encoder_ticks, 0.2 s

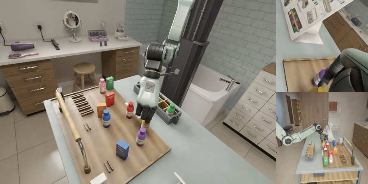R joints -25 22 88 8 -74 -13, 636 310 98, 1 0 -100, 79 62 0, 9, tips 20 35 149, 21 75 151, 8 52 90, -14 48 80. Torso joints 774. Base. Camera 966 550 527, -57 -55 -61, -75 65 12
1763,2295,3054,2139,1208,1899,9,20,35,149,21,75,151,8,52,90,-14,48,80,774,0,0,2048

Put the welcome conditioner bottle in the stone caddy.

1763,2295,3054,2139,1208,1899,0,20,39,148,21,70,149,8,52,89,-14,48,79,774,0,0,2048
